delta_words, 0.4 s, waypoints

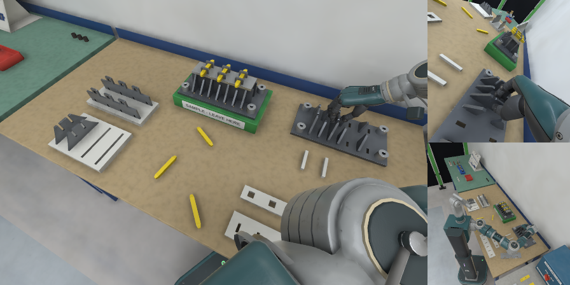R 393 487 417, -4 100 5, -90 -6 43, 1, tips 15 38 124, 24 54 125, 7 54 126, -10 43 56, -22 42 50. Base. Head -35 56. Camera 542, 0 83 56, 100 0 0

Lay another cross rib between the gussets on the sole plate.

R right 1 up 1 near 3 tipaway 0 close 1t502518493i498491496m499489494r500499500l501499500 B500500500
